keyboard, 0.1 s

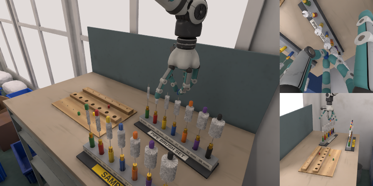R 147 266 529, 1 100 0, 73 0 -68, 8, tips 0 -12 146, 100 -33 140, 7 9 146, -7 10 146, -89 -29 145. Base. Camera 517, 1 47 88, 100 -2 0

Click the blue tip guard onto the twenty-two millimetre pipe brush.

> d1 f3 w1 i1 x8 thumb 0 5 -3 index 1 0 -1 middle -4 -5 -5 ring 3 -5 -4 little -2 -1 -1
